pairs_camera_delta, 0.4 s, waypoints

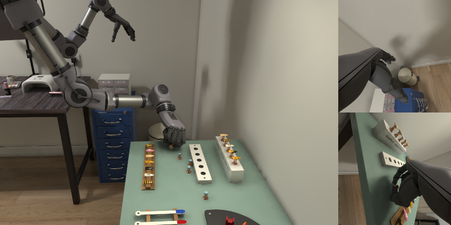R 11 134 945, -19 98 4, 71 16 -68, 0, tips 15 35 108, 21 54 109, 5 44 68, -12 41 60, -27 39 55. L -253 -405 1375, -2 91 42, -87 19 -46, 96, tips 15 12 123, 26 -105 124, 5 -106 125, -16 -106 122, -40 -102 103. Base. Camera 1331, 2 -91 -42

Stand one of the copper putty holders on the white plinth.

R: position x=+1 y=-5 z=+0 rotation rx=+13.9 ry=+4.6 rz=-7.2 grip=+1 thumb thumb_x=+1 thumb_y=+3 thumb_z=-1 index index_x=+0 index_y=-2 index_z=-2 middle middle_x=+0 middle_y=+0 middle_z=+0 ring ring_x=+0 ring_y=-1 ring_z=+0 little little_x=+0 little_y=+0 little_z=+0 | L: position x=+0 y=+0 z=+0 | base forward=+0 left=+0 turn_left=+0.0
